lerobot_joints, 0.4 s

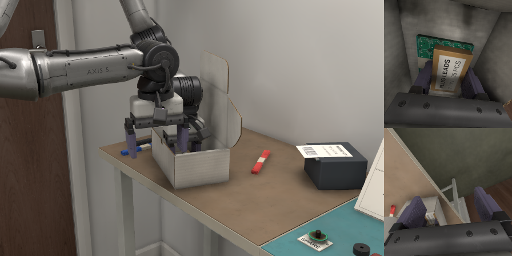R joints -28 38 -8 129 28 -91 100, 225 -322 150, 1 0 -100, -95 -30 0, 92. L joints 20 0 -77 79 20 -84 1, 277 -97 33, -1 0 -100, -95 -30 0, 53. Torso joints 541. Base. Camera 277 -1170 480, 2 95 -32, 100 -2 0
{"right_j1.pos": -27.6, "right_j2.pos": 38.2, "right_j3.pos": -7.8, "right_j4.pos": 129.2, "right_j5.pos": 28.4, "right_j6.pos": -91.4, "right_j7.pos": 100.5, "right_grip.pos": 98, "left_j1.pos": 20.3, "left_j2.pos": 0.4, "left_j3.pos": -76.6, "left_j4.pos": 78.9, "left_j5.pos": 20.2, "left_j6.pos": -84.0, "left_j7.pos": 0.8, "left_grip.pos": 56, "t1.pos": 541.5, "forward.pos": 0.0, "left.pos": 0.0, "turn_left.pos": 0.0}

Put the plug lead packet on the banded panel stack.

{"right_j1.pos": -27.6, "right_j2.pos": 38.2, "right_j3.pos": -7.8, "right_j4.pos": 129.1, "right_j5.pos": 28.4, "right_j6.pos": -91.4, "right_j7.pos": 100.4, "right_grip.pos": 98, "left_j1.pos": 20.3, "left_j2.pos": 0.4, "left_j3.pos": -76.6, "left_j4.pos": 78.9, "left_j5.pos": 20.2, "left_j6.pos": -83.9, "left_j7.pos": 0.8, "left_grip.pos": 68, "t1.pos": 541.5, "forward.pos": 0.0, "left.pos": -0.1, "turn_left.pos": 0.0}
